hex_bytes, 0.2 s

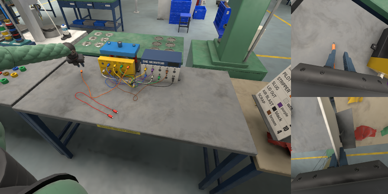R 687 289 430, -20 98 4, 96 20 -20, 4. L -515 589 945, -6 87 49, 99 -1 13, 25. Base. Head 19 45. Camera 669, 0 71 71, 100 0 0

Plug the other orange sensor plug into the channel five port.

8077FE8037F97FF800FFF7E271696381E7F27E6C60800800800800800
